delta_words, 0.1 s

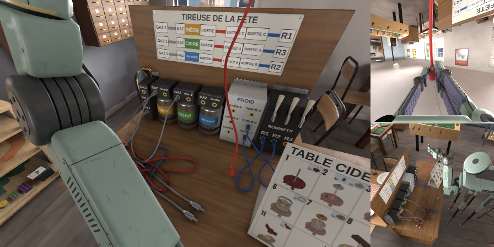R 131 -179 342, 90 16 41, -41 -4 91, 15. Base. Camera 563, 0 63 78, 100 0 0

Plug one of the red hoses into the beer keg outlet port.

R down 3 near 4 tipaway 2 cw 1 tipright 7 close 15 B500500500
